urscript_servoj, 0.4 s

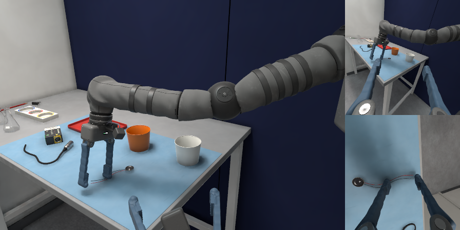R joints 64 -18 35 38 11 -110 55, 730 -106 27, 11 23 -97, 40 88 25, 74. L joints 1 31 1 115 -94 78 -84, 455 137 167, 27 -96 -7, -96 -27 2, 124. Camera 399 485 464, 15 -92 -36, -99 -16 -1
servoj([1.1200, -0.3056, 0.6065, 0.6716, 0.1862, -1.9173, 0.9570]) # right
rq_move(103) # right
servoj([0.0167, 0.5445, 0.0147, 2.0107, -1.6385, 1.3545, -1.4605]) # left
rq_move(0) # left

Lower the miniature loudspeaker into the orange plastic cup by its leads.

servoj([1.1311, -0.2997, 0.6264, 0.6612, 0.1954, -1.9263, 0.9749]) # right
servoj([0.0176, 0.5444, 0.0140, 2.0097, -1.6388, 1.3545, -1.4604]) # left
